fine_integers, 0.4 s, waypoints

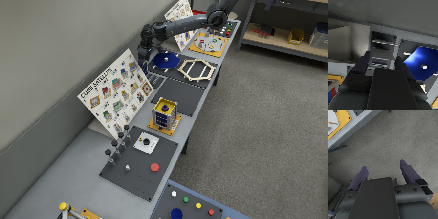R 170 -440 278, 0 0 -100, 0 -100 0, 94. L 462 559 134, 20 7 -98, 34 -94 0, 73. Base. Camera -346 1177 862, 46 -46 -76, -70 -71 0
17010,-44048,27786,-31407,-16,-13,9400,46190,55875,13404,-30447,-5384,-3198,7349,0,0,0

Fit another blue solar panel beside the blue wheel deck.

17013,-44039,27788,-31406,-17,-14,9400,42971,57053,25778,-29845,-7529,-3126,6376,1,-8,-1
